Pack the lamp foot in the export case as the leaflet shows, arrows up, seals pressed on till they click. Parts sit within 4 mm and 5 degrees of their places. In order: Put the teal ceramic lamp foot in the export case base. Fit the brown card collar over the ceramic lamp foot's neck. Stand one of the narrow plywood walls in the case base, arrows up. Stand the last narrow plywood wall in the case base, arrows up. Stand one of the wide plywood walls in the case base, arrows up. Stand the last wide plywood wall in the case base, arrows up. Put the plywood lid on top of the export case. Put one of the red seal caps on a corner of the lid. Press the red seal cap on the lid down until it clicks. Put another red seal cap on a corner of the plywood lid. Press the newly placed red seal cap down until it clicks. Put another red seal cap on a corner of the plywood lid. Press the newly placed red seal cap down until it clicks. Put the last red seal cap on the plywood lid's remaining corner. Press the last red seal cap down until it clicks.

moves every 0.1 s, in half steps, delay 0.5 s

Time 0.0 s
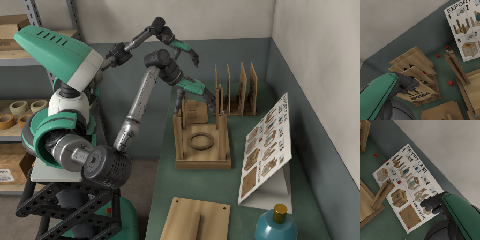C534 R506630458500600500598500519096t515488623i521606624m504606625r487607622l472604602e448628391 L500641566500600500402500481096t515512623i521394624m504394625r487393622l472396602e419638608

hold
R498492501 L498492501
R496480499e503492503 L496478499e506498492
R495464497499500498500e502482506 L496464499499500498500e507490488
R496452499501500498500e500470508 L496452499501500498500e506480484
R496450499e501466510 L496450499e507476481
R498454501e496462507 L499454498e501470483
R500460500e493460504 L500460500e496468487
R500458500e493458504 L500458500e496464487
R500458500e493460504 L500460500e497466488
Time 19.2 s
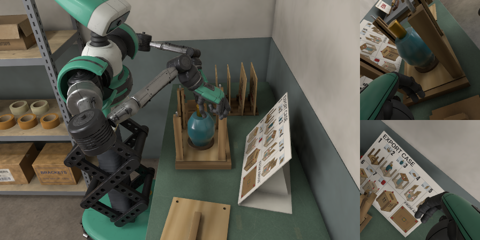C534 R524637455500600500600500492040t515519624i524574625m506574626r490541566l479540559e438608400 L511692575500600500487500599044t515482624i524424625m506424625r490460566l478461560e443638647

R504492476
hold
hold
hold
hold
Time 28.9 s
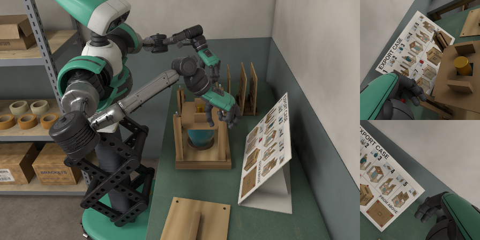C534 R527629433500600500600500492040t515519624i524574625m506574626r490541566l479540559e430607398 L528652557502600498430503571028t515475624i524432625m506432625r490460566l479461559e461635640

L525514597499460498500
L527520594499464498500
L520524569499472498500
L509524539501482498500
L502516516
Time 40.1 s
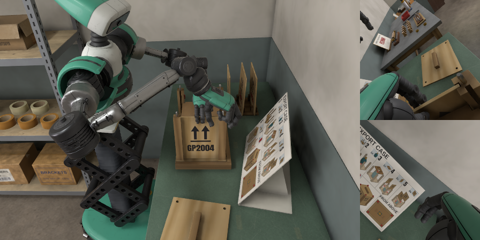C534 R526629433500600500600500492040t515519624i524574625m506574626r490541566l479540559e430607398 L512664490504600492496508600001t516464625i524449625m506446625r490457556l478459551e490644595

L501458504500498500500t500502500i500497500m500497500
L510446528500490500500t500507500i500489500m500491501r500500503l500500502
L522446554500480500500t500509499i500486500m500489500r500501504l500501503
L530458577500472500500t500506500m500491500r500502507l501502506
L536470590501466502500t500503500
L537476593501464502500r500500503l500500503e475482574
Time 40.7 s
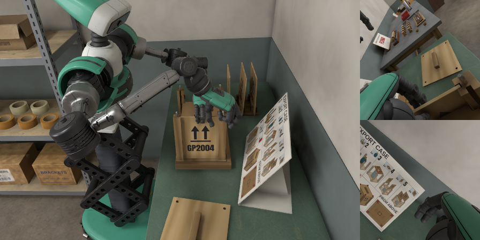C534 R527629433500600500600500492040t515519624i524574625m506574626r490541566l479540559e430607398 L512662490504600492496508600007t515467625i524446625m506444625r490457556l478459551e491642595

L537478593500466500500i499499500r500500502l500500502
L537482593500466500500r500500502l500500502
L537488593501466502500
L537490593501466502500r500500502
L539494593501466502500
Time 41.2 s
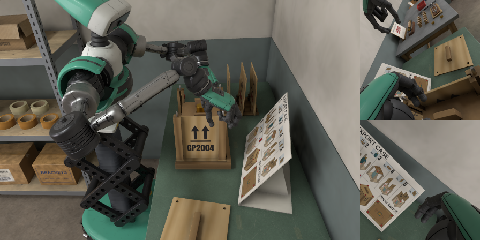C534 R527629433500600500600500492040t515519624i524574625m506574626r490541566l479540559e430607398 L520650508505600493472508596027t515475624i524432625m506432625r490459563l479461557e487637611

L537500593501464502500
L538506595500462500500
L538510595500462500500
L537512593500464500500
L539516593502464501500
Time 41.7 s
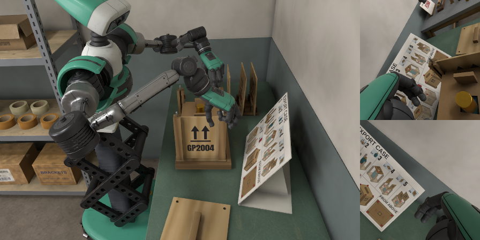C534 R527629433500600500600500492040t515519624i524574625m506574626r490541566l479540559e430607398 L530646534506600494443508582028t515475624i523431625m506432625r490459566l478461559e477634628

L539516593501464502500
L536518592500466500500e466480528
L536520592500466500500
L537518593500464500500
L537516593500464500500
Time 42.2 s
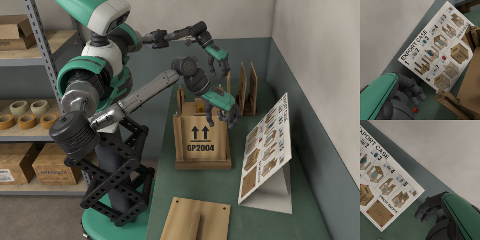C534 R526629433500600500600500492040t515519624i524574625m506574626r490541566l479540559e430607398 L540649560507600496418508557028t515475624i523431625m506432625r490459566l479460559e465631639

L536518592502466499500
L535520586502468499500
L526520561500476500500
L514520534500486500500
L506514515
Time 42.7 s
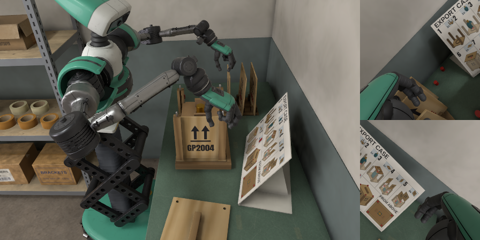C534 R526629433500600500600500492040t515519624i524574625m506574626r490541566l479540559e430607398 L551654586507600497404507527028t515475624i523431625m506432625r490459566l479460559e457627645

L501504504
hold
hold
L499510498t500497500i500502500m500502500
L500524500500502500500t500495500i500504500m500504500
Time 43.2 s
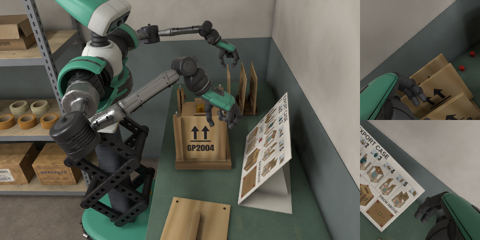C534 R527629433500600500600500492040t515519624i524574625m506574626r490541566l479540559e430607398 L558660603507600499400507505028t515475624i523431625m506432625r490459566l479460559e456627646

L500536500500504500500t500495500m500504500
L498542501t500495500i500504500m500505500
L500536500t500496500i500504500m500505500
L500526500t500496500i500504500m500505500
L500514500t500496500i500504500m500505500
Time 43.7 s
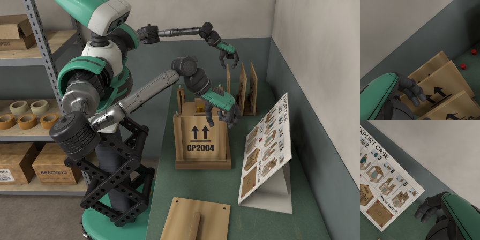C534 R526629433500600500600500492040t515519624i524574625m506574626r490541566l479540559e430607398 L558662603507600499400507506024t515473624i523433625m506434625r490459566l479460559e455628646

Lt500496500i500504500m500505500
Lt500496500i500504500m500505500
Lt500496500i500505500m500505500
Lt500499500i500505500m501500500
Lt500501500i500505500
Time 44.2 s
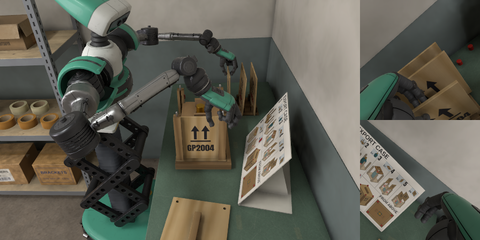C534 R527629433500600500600500492040t515519624i524574625m506574626r490541566l479540559e430607398 L558671603507600499400507507011t515466624i523439625m506441625r490459566l479460559e455629646

Li500505500m500499499
Lt500493498i500502499m499504499r500500499
Lt501486496i499503498m499507498r500500497l500500498
Lt502481494i498504497m499508497
L500496500t501484494i498506497r500500497l501500497
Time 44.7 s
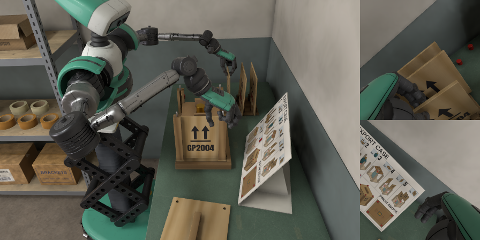C534 R526629433500600500600500492040t515519624i524574625m506574626r490541566l479540559e430607398 L558671603507600499400507507004t515464625i524445626m507444626r490459566l479460559e455629646

L500478500r500500497
L497454497500502500500t501486495m500508496r500500497l501499498
L488438487501512498500r500500497l500499498
L476430474503522497500
L466434462503530497500r500500497l500500498
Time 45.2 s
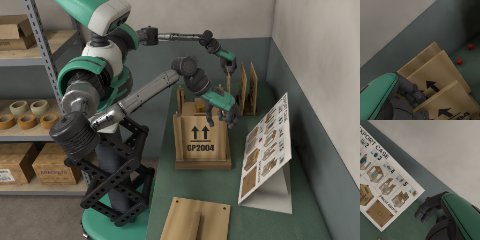C534 R527629433500600500600500492040t515519624i524574625m506574626r490541566l479540559e430607398 L558671603507600499400507507001t515462624i523445625m506446625r490459563l479460557e455629646

L463440457503536495500
L461444457503536495500r500499497l500499498
L460442455503536495500
L460444455503538495500
L463444457503538495500r499499499l500499499e501484502
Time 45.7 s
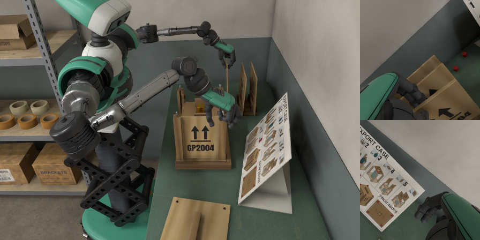C534 R527629433500600500600500492040t515519624i524574625m506574626r490541566l479540559e430607398 L553655597509600500403509522001t515462624i523445625m506446625r490459559l479460554e454625647

L463444457503536495500
L460444455503536495500
L460444455503536497500
L462444455503536497500
L463446457503536495500
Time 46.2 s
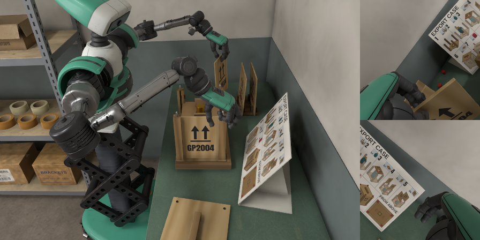C534 R527629433500600500600500492040t515519624i524574625m506574626r490541566l479540559e430607398 L543640585515599500417512554001t515462624i523445625m506446625r490458557l478458552e452621648

L463446457503536495500
L463448458503536495500
L463452458503536495500
L466458460503536495500
L466462460503536495500
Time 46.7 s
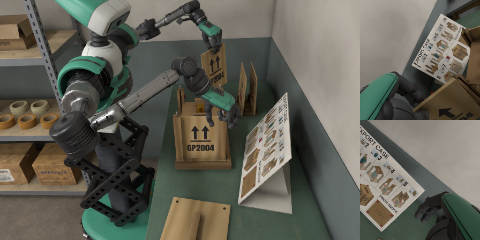C534 R527629433500600500600500492040t515519624i524574625m506574626r490541566l479540559e430607398 L532625573519598497441513579001t515462624i523445625m506446625r490458556l478458551e457620646

L463462458503536497500
L460462453503536497500
L451466443503536495500
L447470438503534495500e538486466
L457482450503526495500
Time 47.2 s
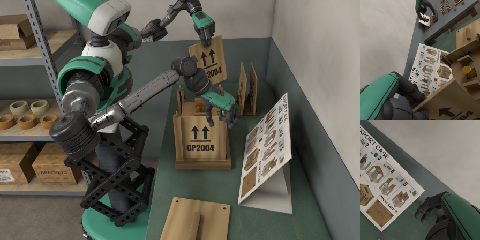C534 R527629433500600500600500492040t515519624i524574625m506574626r490541566l479540559e430607398 L523613562523597494472513595001t515462624i523445625m506446625r490458556l478458551e467620640

L470492469501518498500
L485498485500510500500
Lm499509495r500499499
hold
hold
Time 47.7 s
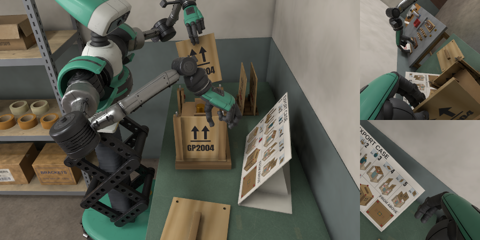C534 R527629433500600500600500492040t515519624i524574625m506574626r490541566l479540559e430607398 L511605547525596490503510599001t515462624i523446625m506446625r490458556l478458551e478617631

L501498498505504496500
L501498496511510495500
L501504496509508495500
L499512498
L496518501
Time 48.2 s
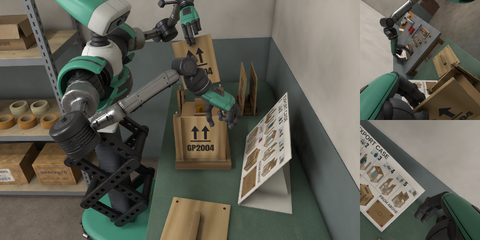C534 R527629433500600500600500492040t515519624i524574625m506574626r490541566l479540559e430607398 L509605545524596489508509599001t515462624i523445625m506446625r490457556l478458551e479618630

L495516504
L493508504501500502500
L491502505501500504500
L494500510501500504500
L498498515
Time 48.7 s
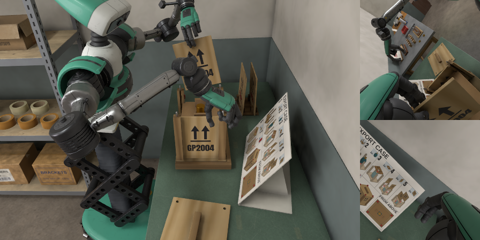C534 R527629433500600500600500492040t515519624i524574625m506574626r490541566l479540559e430607398 L509607545526596493513504599001t515462624i523445625m506446625r490457556l478458551e480617629

L499498519499500502500
L502500516499500504500
L508502500500500508500
L513504482501500512500
L519506478502500514500
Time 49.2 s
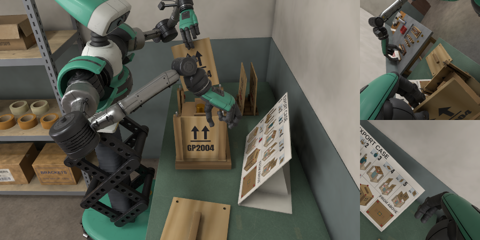C534 R527629433500600500600500492040t515519624i524574625m506574626r490541566l479540559e430607398 L507609547524597494513503599001t515462624i523445625m506446625r490457556l478458551e478618630

L520506484501500512500
L512502492500500508500
hold
hold
hold
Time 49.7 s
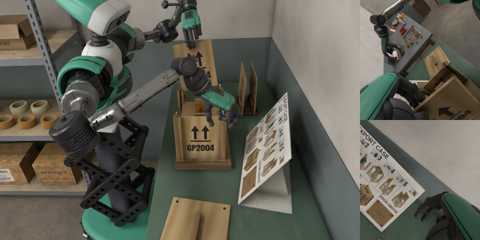C534 R527629433500600500600500492040t515519624i524574625m506574626r490541566l479540559e430607398 L510610546515599494512504599001t515462624i523445625m506447625r490457556l478458551e481619628

L499504498
L499508498499502498500
L500508500
L500506500500502500500
L498506501
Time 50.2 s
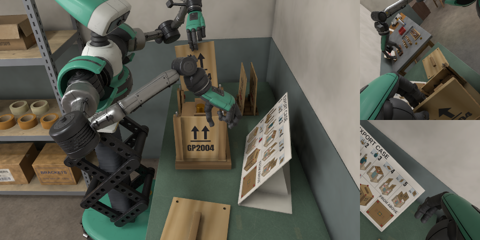C534 R526629433500600500600500492040t515519624i524574625m506574626r490541566l479540559e430607398 L511610545512599494512504599001t515462624i523445625m506447625r490457556l478458551e482619626

L498506501
hold
hold
hold
L513506501500500506500
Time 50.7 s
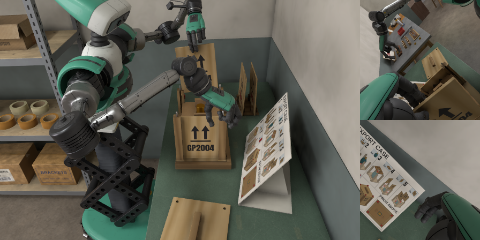C534 R527629433500600500600500492040t515519624i524574625m506574626r490541566l479540559e430607398 L511613545512599494514504599001t515462624i523445625m506447625r490457556l478458551e482620626

L523518502499500513500t500487496
L526538503498500513500
L520556503498500509500
L511578503499500504500
L502594501e470536525
L498600501e466534526
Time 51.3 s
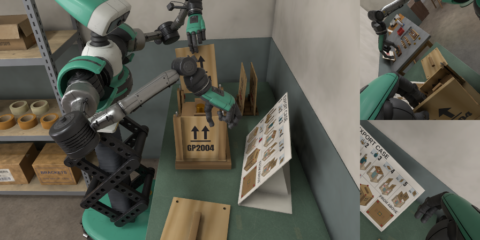C534 R526629433500600500600500492040t515519624i524574625m506574626r490541566l479540559e430607398 L513614545509599494513505599001t515462624i523445625m506447625r490457556l478458551e482621626

L498600501e467534522
L500600500
L500598500
L498580501
L498560501
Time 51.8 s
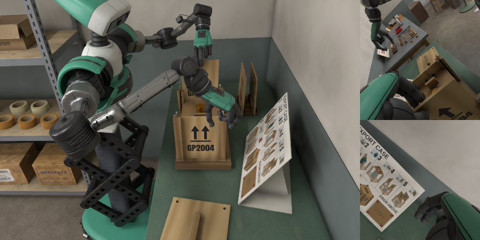C534 R527629433500600500600500492040t515519624i524574625m506574626r490541566l479540559e430607398 L516634545503600493513507599001t515462625i523445625m506447625r490457556l478458551e476631630

L500542500
L500530500
L500516500
hold
hold
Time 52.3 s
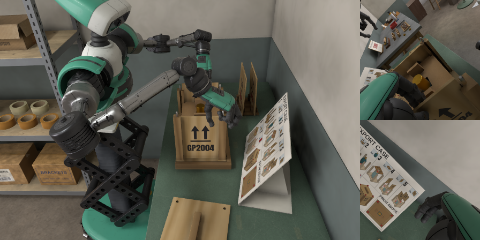C534 R527629433500600500600500492040t515519624i524574625m506574626r490541566l479540559e430607398 L516659545503600493513507599001t515462625i523445625m506447625r490457556l478458551e469638633

hold
L501500502t500490497i499504499m500507497
Lt500496499i500501500m500502499
L500498500t500501500i500499500m500499500
L498492501t500501500m500499500
